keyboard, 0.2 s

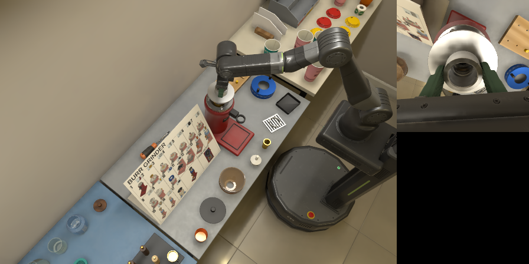R 136 1117 818, 1 100 0, 13 0 99, 57. Base. Camera 1450, 3 88 47, 100 -3 0

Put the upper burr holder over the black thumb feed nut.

> f4 x10
